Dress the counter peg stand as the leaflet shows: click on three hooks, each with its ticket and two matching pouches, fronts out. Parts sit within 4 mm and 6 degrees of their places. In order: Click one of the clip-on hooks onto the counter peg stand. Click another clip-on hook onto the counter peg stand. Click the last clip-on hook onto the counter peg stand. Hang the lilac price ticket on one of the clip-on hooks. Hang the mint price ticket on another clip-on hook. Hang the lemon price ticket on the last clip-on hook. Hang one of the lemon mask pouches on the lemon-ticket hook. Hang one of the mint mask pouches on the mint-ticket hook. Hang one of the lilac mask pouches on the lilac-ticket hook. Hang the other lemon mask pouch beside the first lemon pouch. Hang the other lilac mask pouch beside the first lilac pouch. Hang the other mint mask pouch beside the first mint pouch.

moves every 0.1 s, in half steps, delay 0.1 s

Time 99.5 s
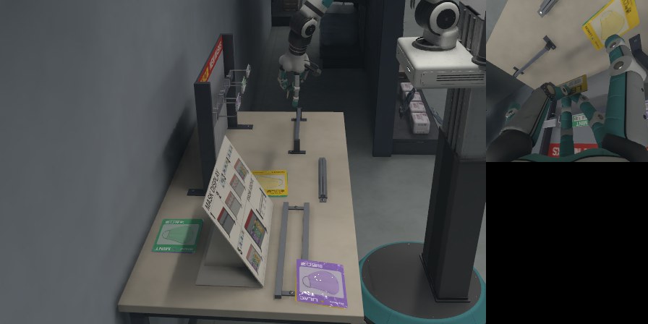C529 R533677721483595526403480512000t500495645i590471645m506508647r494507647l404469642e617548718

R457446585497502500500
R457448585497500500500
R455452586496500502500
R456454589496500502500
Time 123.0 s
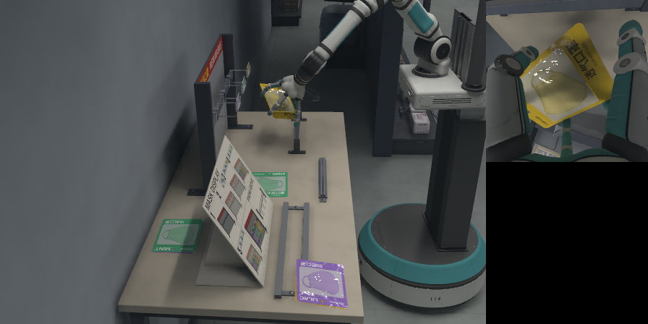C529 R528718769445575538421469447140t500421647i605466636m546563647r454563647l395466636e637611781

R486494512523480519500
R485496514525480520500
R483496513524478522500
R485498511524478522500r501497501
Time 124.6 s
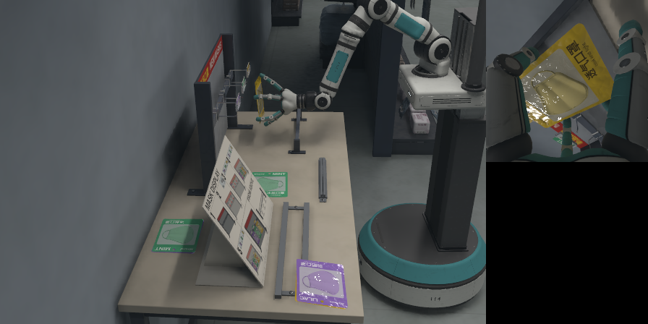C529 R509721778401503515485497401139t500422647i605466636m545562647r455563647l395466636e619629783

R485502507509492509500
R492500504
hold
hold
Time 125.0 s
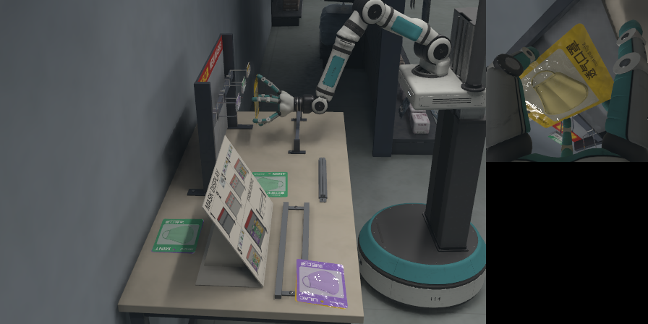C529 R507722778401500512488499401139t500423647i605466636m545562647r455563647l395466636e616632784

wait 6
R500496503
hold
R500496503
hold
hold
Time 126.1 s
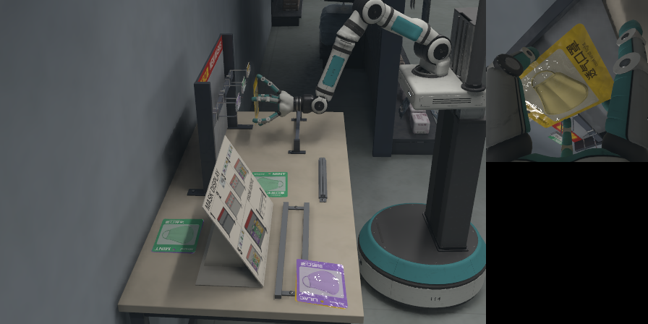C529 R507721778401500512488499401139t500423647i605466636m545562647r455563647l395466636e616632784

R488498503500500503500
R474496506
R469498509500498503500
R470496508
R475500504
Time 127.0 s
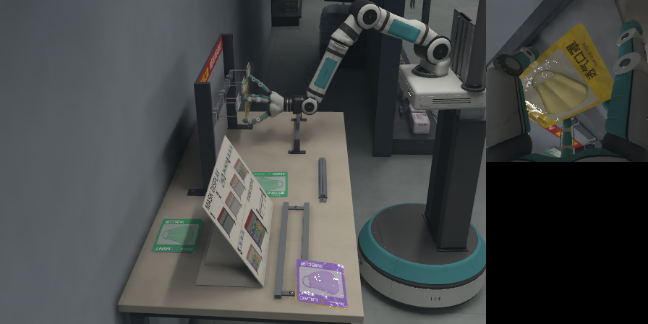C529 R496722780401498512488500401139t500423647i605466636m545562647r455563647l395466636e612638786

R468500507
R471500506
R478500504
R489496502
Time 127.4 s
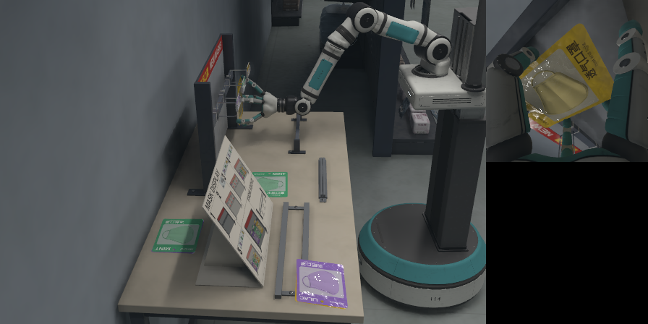C529 R489723781401498512488500401139t500423647i605466636m545562647r455563647l395466636e610641787

hold
R503498502
hold
Rr500499500
Rt500501500
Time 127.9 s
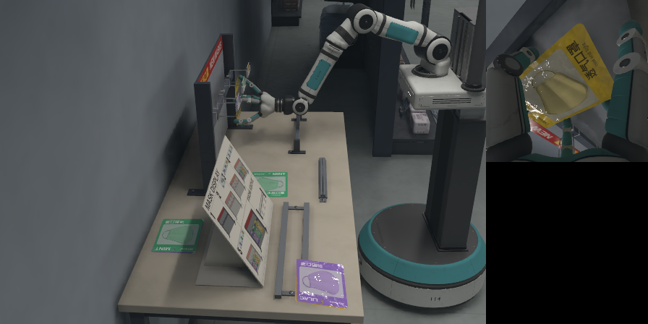C529 R488722781401498512488500401142t500421646i605466636m546564647r454565647l395466636e610642787

Rt500499500m500501500r500501500
Rm501501500
Rt500499500r499501500
Rt500499500m501501500r499501500
Rt500496500m502503500r498502500
Rt500492500i503499498m504506500r496505500l497499498
Rt500490500i505498496m506508500r494507500l495498496
Ri506498495l494498495
Rt500497500i504499496
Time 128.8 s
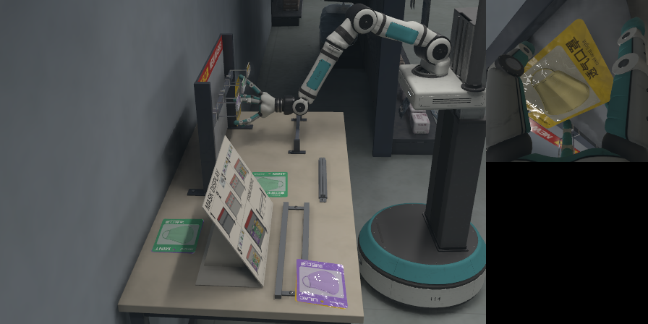C529 R488722781401498512488500401158t500410646i609464632m552572647r448572647l391465632e610642787

Ri503499497l497499497
Ri503499497l498499498
Ri503499497
R506498502i504499496
R522498501
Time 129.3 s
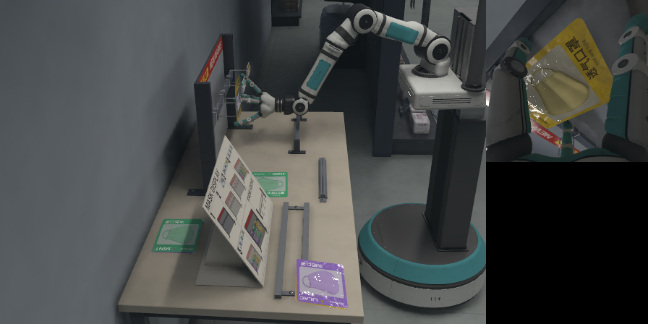C529 R489723781401498512488500401158t500410646i610464632m552573647r447573647l388464629e610641787

R540498496
R558496495
R571496494
R575498495
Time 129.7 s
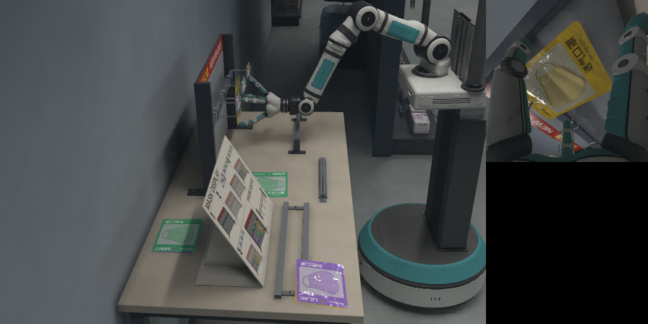C529 R500723779401499511489500401158t500410646i611464631m553573647r447572647l387463629e613636786

R568498495
R542498496
hold
hold
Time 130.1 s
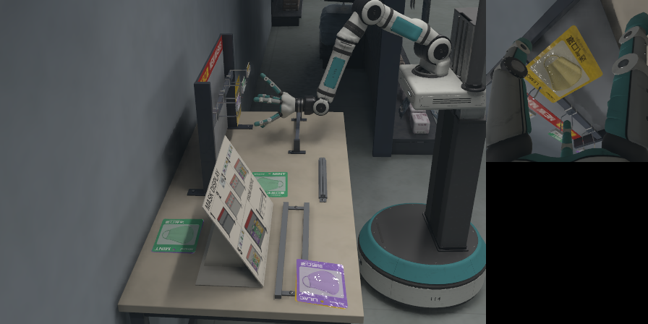C529 R509723778401498511489500401158t500410646i611464631m553573647r447572647l387463629e616633784

hold
hold
R526492499495504497500
R551486495490508493500
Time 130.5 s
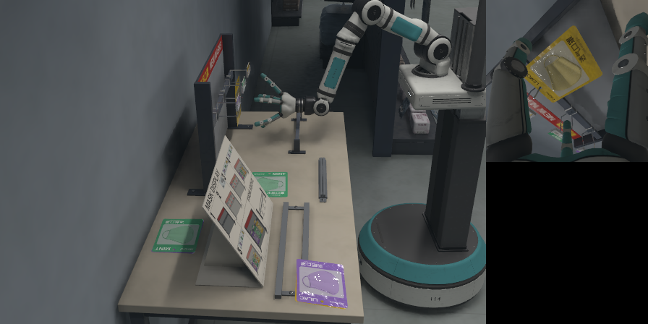C529 R509723778401499512488499401158t500410646i611464631m553573647r447572647l387463629e617631784

R570468491485512490500
R577454492482516484500
R577442492478520482500
R573436491477522481500
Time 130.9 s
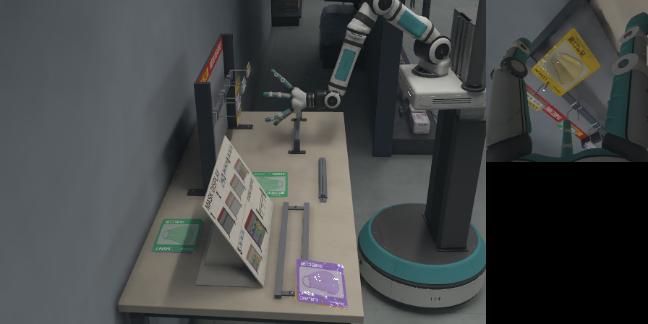C529 R524716776403510521478489403158t500410646i611464631m553573647r447572647l388463629e631616781

R566432493475522480500
R561430494475524480500
R555430495475524480500
R552428493475522480500
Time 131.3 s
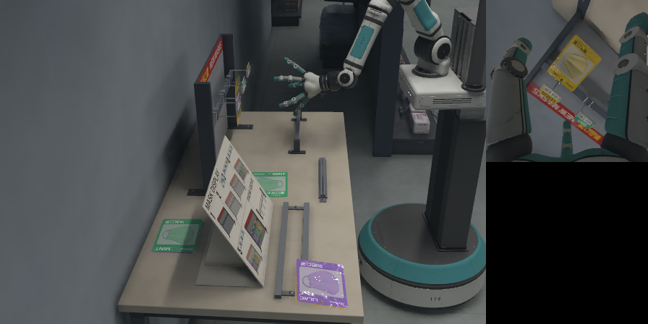C529 R540700775411531534458476413158t500410646i611464631m553573647r447572647l388463629e651601785

R551426495475522480500
R551422495475522480500
R551418495475522480500
R551416495475520480500
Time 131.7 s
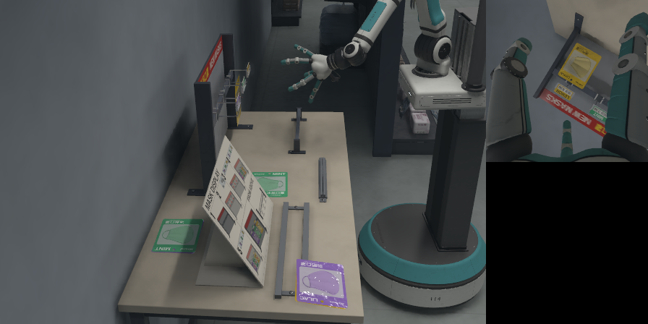C529 R550687774421548540443469424158t500410646i611464631m553573647r447572647l388463629e669594793

R546420494478518482500
R541428495482516484500
R531442498487512488500
R522456501491508491500
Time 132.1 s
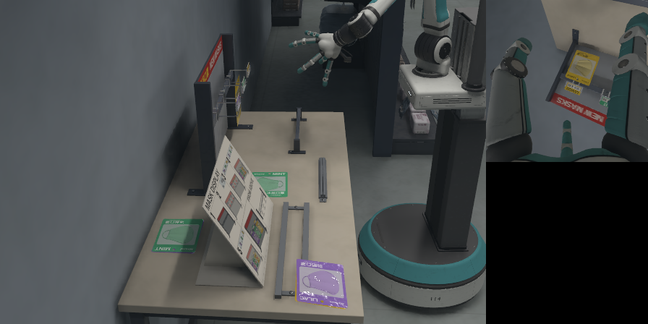C529 R560672772433562540430466437158t500410646i611464631m553573647r447572647l388463629e680591800

R512474501
hold
hold
hold
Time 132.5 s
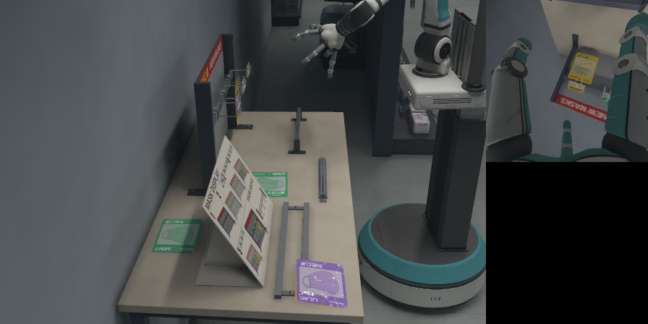C529 R562668772436565540428467439158t500410646i611464631m553573647r447572647l388463629e681591800

hold
hold
B502503500
B505509500
B509515500
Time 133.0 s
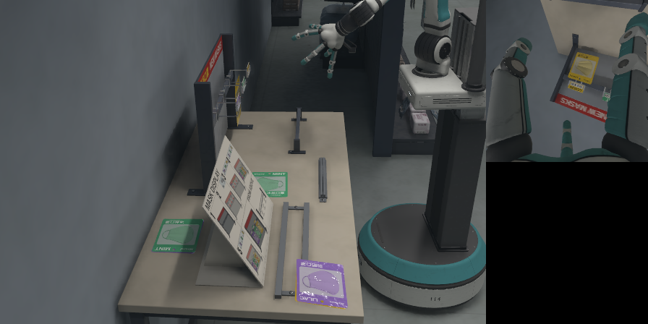C529 R561667771436565540428467439158t500410646i611464631m553573647r447572647l388463629e680591799

B512521500
B516527500
B519532500
B522537501
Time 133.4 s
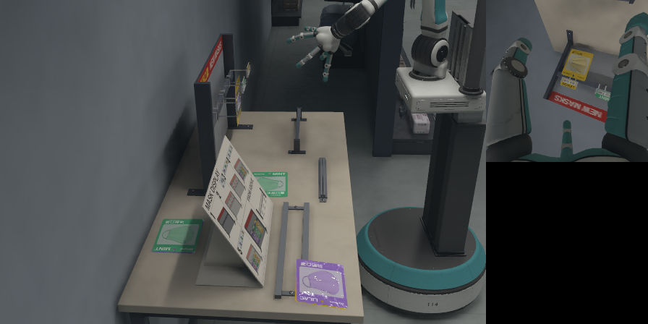C529 R552668758436565540428467439158t500410646i611464631m553573647r447572647l388463629e673591788

B525542501
B527547500
B530551500
B532554500
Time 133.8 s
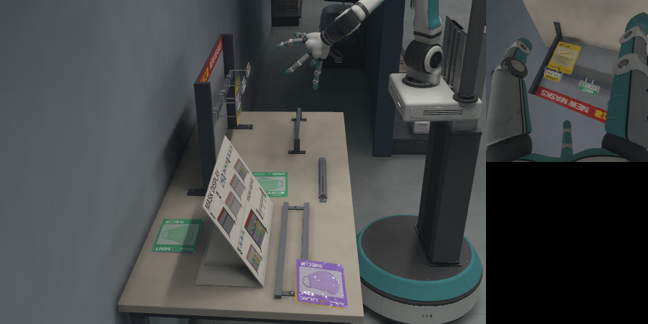C529 R539667737436565540428467439158t500410646i611464631m553573647r447572647l388463629e660591769

B534556501
B535559501
B536561500
B536562500
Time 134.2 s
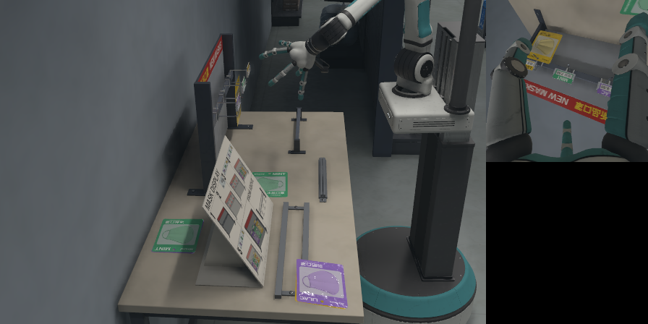C529 R523668712436565540428467439158t500410646i611464631m553573647r447572647l388463629e644591744

B536562501
B537562501
B537562500
B536561500
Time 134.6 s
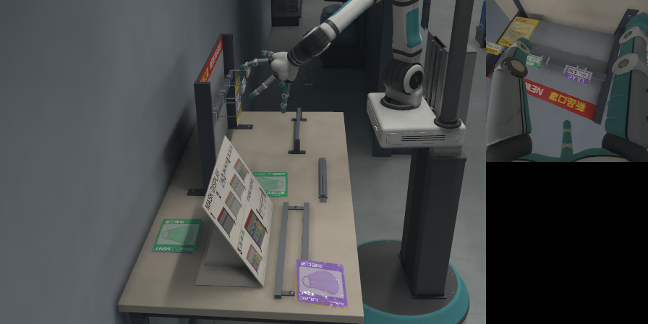C529 R508668689436565540428467439158t500410646i611464631m553573647r447572647l388463629e627591718

B534558501
B532555501
B531553500
B529549500
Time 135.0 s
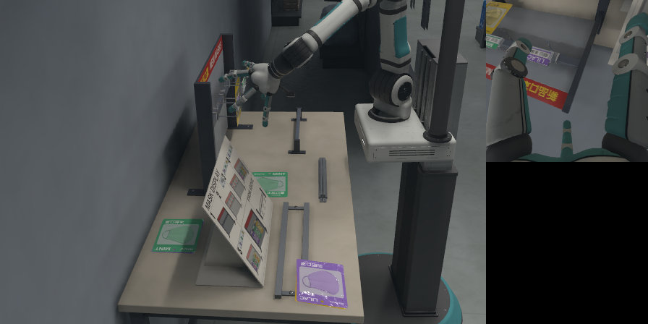C529 R491668662436565540428467439158t500410646i611464631m553573647r447572647l388463629e612591694

B526545500
B524540500
B521535501
B518530501
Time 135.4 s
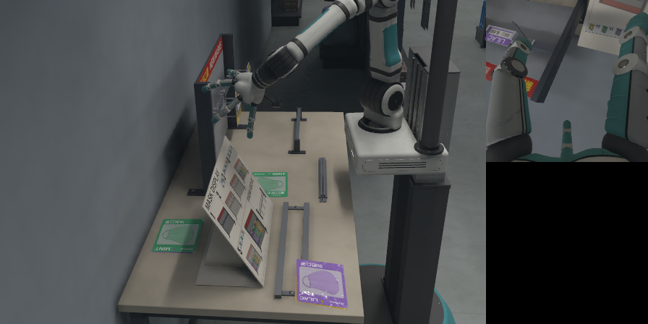C529 R480668645436565540428467439158t500410646i611464631m553573647r447572647l388463629e601591677

B514525500
B511519500
B507512500
B504506500
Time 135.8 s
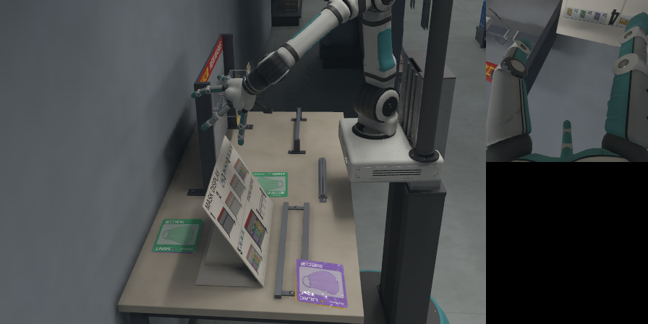C529 R476668638436565540428467439158t500410646i611464631m553573647r447572647l388463629e595591668

hold
hold
hold
hold
